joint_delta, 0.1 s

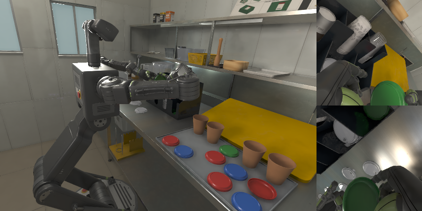R joints 102 47 -92 103 136 -56 124, 437 -10 263, -18 98 -3, 10 -2 -99, 64, tips 16 -6 124, 15 101 125, 6 44 66, -10 41 59, -22 41 54. L joints 100 65 -97 128 67 -18 125, 442 53 268, -3 -98 -17, -96 -1 26, 71, tips 15 12 123, 15 -104 124, 6 -44 74, -10 -40 66, -22 -39 59. Torso joints 390. Base. Camera -198 -904 512, 54 76 -36, 83 -55 6

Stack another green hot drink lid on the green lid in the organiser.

R500500500500500500500485t500507501i500493502m500500500r500500500l500500500 L492495507501485496514499t500500500i501499500m500500500r500500500l500500500 B500500500
